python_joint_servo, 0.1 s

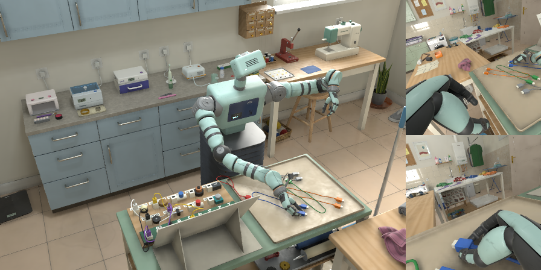R joints 75 21 -50 48 18 -44 141, 798 -65 14, 60 60 -53, 71 -70 1, 6, tips 14 26 105, 13 53 105, 5 37 61. L joints 13 86 35 118 131 -93 73, 425 331 244, 0 -50 -87, -100 0 0, 16, tips 12 -20 105, 13 -59 105, 5 -37 62. Torso joints 185. Base. Camera 1851 -971 1320, -77 32 -55, 40 92 -2
right.servo_j([1.304, 0.372, -0.869, 0.846, 0.316, -0.766, 2.457])
right.gripper.move(0.006)
right.move_thumb(0.014, 0.026, 0.105)
right.move_index(0.013, 0.053, 0.105)
right.move_middle(0.005, 0.037, 0.061)
left.servo_j([0.235, 1.496, 0.614, 2.061, 2.289, -1.622, 1.270])
left.gripper.move(0.016)
left.move_thumb(0.012, -0.020, 0.105)
left.move_index(0.013, -0.059, 0.105)
left.move_middle(0.005, -0.037, 0.062)
torso.move(0.185)
base.move(0.000, 0.000, 0.000)

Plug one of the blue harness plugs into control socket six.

right.servo_j([1.305, 0.370, -0.869, 0.843, 0.316, -0.765, 2.456])
right.gripper.move(0.000)
right.move_thumb(0.014, 0.039, 0.101)
right.move_index(0.015, 0.040, 0.102)
right.move_middle(0.005, 0.037, 0.058)
left.move_index(0.012, -0.060, 0.105)
left.move_middle(0.005, -0.036, 0.062)
